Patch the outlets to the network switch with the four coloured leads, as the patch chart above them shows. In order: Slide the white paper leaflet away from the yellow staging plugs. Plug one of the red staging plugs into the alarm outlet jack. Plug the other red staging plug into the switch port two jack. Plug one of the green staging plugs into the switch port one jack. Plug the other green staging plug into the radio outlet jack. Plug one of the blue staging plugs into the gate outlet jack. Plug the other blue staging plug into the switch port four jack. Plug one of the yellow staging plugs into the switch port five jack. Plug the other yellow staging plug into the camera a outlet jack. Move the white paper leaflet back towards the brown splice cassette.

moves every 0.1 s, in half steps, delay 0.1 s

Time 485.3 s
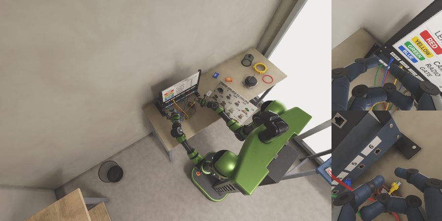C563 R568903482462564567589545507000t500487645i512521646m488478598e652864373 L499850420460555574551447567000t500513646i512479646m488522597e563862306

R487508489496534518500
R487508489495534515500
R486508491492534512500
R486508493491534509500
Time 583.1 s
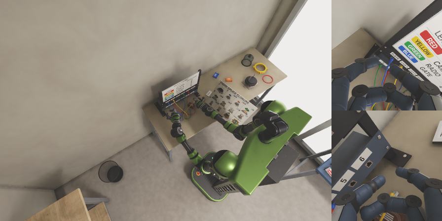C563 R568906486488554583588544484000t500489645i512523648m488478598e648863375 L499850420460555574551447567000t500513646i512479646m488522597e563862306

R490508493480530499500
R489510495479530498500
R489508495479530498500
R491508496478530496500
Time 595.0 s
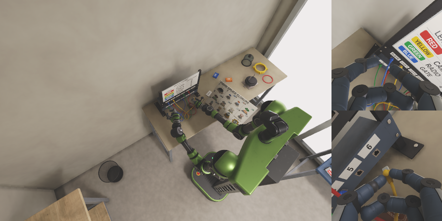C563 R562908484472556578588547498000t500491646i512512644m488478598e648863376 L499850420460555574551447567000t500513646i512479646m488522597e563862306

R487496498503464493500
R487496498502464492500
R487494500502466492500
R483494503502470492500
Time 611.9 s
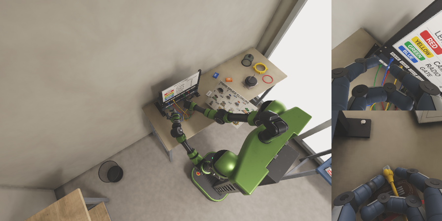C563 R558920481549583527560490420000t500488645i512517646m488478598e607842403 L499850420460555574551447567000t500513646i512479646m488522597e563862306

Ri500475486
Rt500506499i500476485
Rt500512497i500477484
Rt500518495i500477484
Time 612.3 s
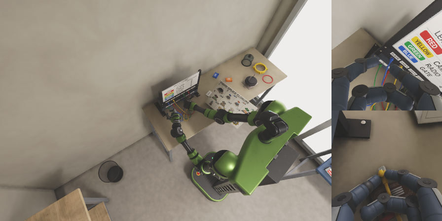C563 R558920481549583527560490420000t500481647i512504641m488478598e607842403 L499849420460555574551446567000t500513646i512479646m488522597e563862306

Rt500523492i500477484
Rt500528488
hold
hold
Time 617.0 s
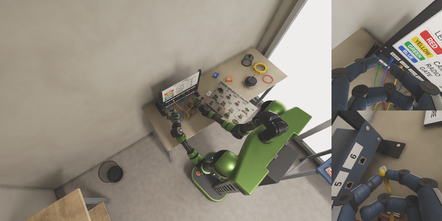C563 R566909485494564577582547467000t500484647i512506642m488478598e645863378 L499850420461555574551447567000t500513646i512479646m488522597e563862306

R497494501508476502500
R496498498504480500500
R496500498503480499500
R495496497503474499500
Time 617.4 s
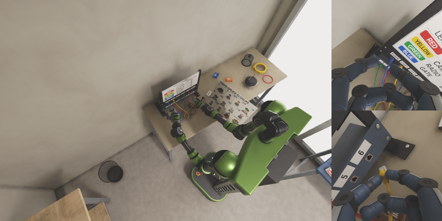C563 R565909485479558579585550485000t500484647i512506642m488478598e648863376 L499850420460555574551447567000t500513646i512479646m488522597e563862306

R492494498504468497500
R489494499504464495500
R488494501503462495500
R490496502501462494500
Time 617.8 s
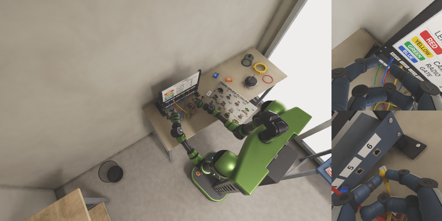C563 R563908485466557574588548503000t500484647i512506642m488478598e648863376 L499849420460555574551447567000t500513646i512479646m488522597e563862306

R491496500500462491500
R489496499499464488500
R488494501497466488500
R486496502496470489500
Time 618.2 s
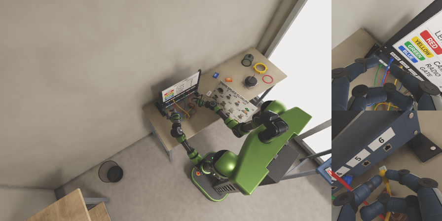C563 R561908485453560565587543524000t500484647i512506642m488478598e647863380 L499850420460555574551447567000t500513646i512479646m488522597e563862306

R482496505497474492500
R478498505498480495500
R472496507499484497500
R472498507498486499500
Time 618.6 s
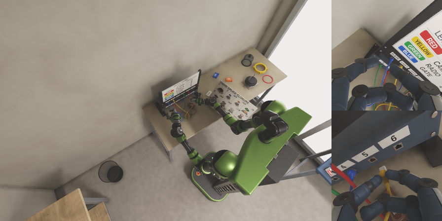C563 R557907486447563556585539536000t500484647i512506642m488478598e644861386 L499850420460555574551447567000t500513646i512479646m488522597e563862306

R472496507500488500500
R480498506500492500500
R486498502500494500500
R493498501
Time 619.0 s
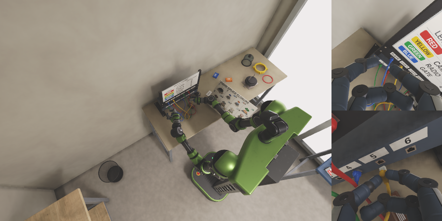C563 R552907487443563553582539541000t500484647i512506642m488478598e641860392 L499850420460555574551447567000t500513646i512479646m488522597e563862306

hold
R501498498
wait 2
R499500502
R497500505
R497500507
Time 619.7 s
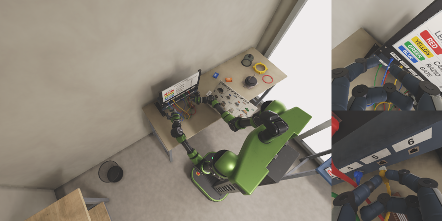C563 R552907487443563552582539542000t500484647i512506642m488478598e641859393 L499850420460555574551447567000t500513646i512479646m488522597e563862306

R496498505
R496498503
hold
R500498500
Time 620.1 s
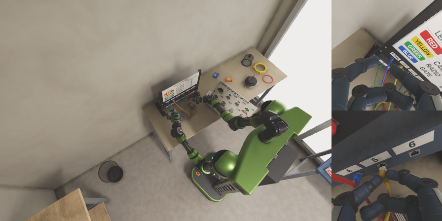C563 R551908489443563552582539542000t500484647i512506642m488478598e640859394 L499850420460555574551447567000t500513646i512479646m488522597e563862306

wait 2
R500498500500498500500
R499498502
R498498504
hold
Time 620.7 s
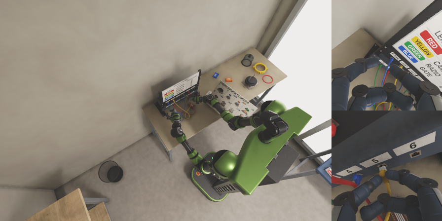C563 R550908489442563551581539543000t500484647i512506642m488478598e639858395 L499850420460555574551447567000t500513646i512479646m488522597e563862306

hold
hold
hold
R502498501500502500500
hold
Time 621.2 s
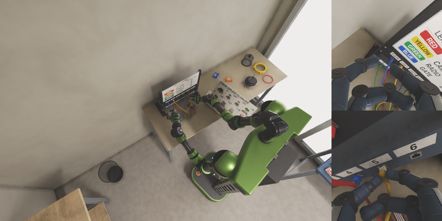C563 R550908490442563551581539543000t500484647i512506641m488478598e639858396 L499850420460555574551447567000t500513646i512479646m488522597e563862306

hold
hold
R502500501502502501500
hold
R503500499
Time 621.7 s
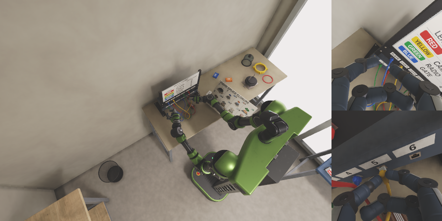C563 R550908490443563552582539542000t500484647i512506641m488478598e639858395 L499850420460555574551447567000t500513646i512479646m488522597e563862306

R503498499500502500500
hold
hold
hold
R501498498500506500500
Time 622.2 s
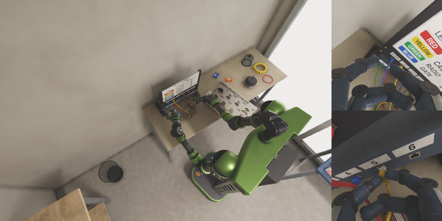C563 R550908490443563553582539542000t500484647i512506641m488478598e639858395 L499850420460555574551447567000t500513646i512479646m488522597e563862306

R499498497500512500500
R496498498500518500500
R496498498500520500500
R495498497500520500500
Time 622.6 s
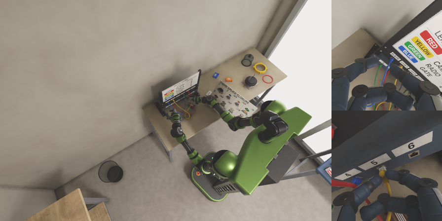C563 R550908490446563556584539537000t500484647i512506641m488478598e639859393 L499850420460555574551447567000t500513646i512479646m488522597e563862306

R494498499500520500500
R495500502500514500500
R496500505500510500500
hold
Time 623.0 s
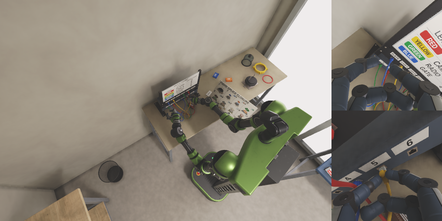C563 R549908489453564561588539527000t500484647i512506641m488478598e639860390 L499849420460555574551447567000t500513646i512479646m488522597e563862306

hold
hold
R497500505
R497500507
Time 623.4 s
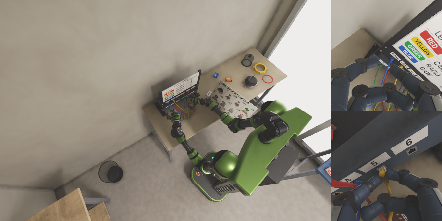C563 R549908489454564562588539525000t500484647i512506641m488478598e639860390 L499849420460555574551446567000t500513646i512479646m488522597e563862306

R496500509
R496500509
R496500509
hold
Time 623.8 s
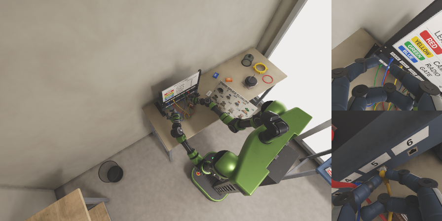C563 R549908489454563562588539525000t500484647i512506641m488478598e639860391 L499849420460555574551446567000t500513646i512479646m488522597e563862306

hold
hold
hold
R496502509
R496502509
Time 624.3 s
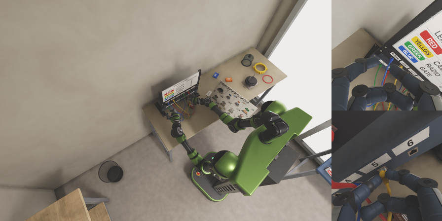C563 R549908490454563562588539525000t500484647i512506641m488478598e639859391 L499849420460555574551446567000t500513646i512479646m488522597e563862306

R495504511
R494504513
hold
hold
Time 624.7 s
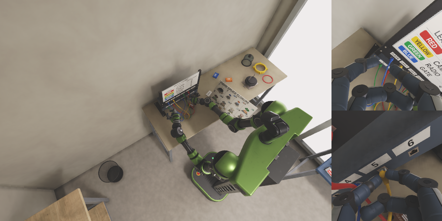C563 R549908490454563562588539525000t500484647i512506641m488478598e638859391 L499849420460555574551446567000t500513646i512479646m488522597e563862306

hold
hold
hold
R497502510
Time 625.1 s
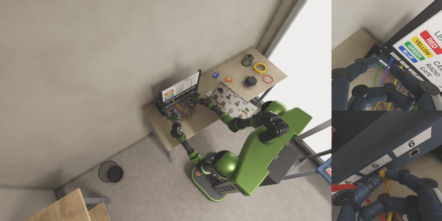C563 R548908490454563562588539525000t500484647i512506641m488478598e638859392 L499849420460555574551446567000t500513646i512479646m488522597e563862306

R497502512
R496502513
R495502515
hold
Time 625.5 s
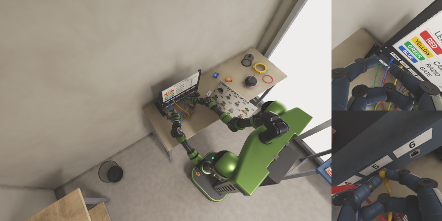C563 R548908491454563562588540525000t500484647i512506641m488478598e638859392 L499849420460555574551446567000t500513646i512479646m488522597e563862306

hold
hold
R497500510
R500498504
R503498499
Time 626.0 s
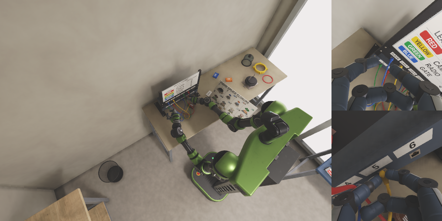C563 R548908491454563562588539526000t500484647i512506641m488478598e638859393 L499849420460555574551446567000t500513646i512479646m488522597e563862306

R504498495
R504498495
hold
hold
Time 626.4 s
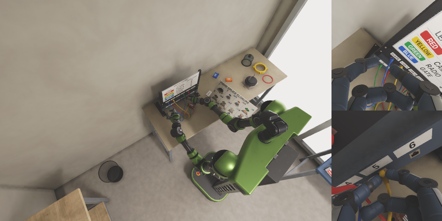C563 R548908491454563562588539525000t500484647i512506642m488478598e638859391 L499850420460555574551447567000t500513646i512479646m488522597e563862306

Rt500498500i500495498
Rt500496500i500517502
Rt500496500i500516501
Rt500498499i500515500
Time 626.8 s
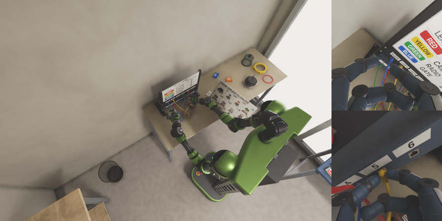C563 R549908490454564562588539525000t500481648i512511642m488478598e639859391 L499849420460555574551447567000t500513646i512479646m488522597e563862306

Rt500501499i500514501
Rt500504499i500506501
Ri500503501
Rt500506500i500499501
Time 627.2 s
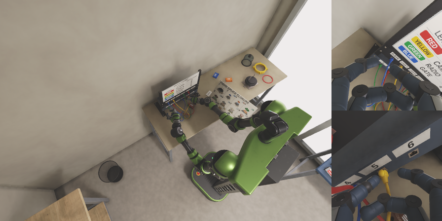C563 R548908490454564562588539525004t500481647i512526643m488478598e639859391 L499850420460555574551447567000t500513646i512479646m488522597e563862306

Rt500506500i500498500
Rt500506501
hold
Rt500503500
R503500499t500501498
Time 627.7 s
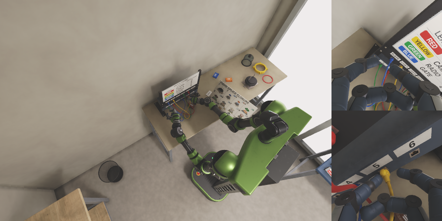C563 R548907490454563562588539525000t500484649i512524644m488478598e639859391 L499850420460555574551446567000t500513646i512479646m488522597e563862306

Rt500499497
R504496495t500497495
R508492493t500497496
R511486486t500497498
R519482480t500499501
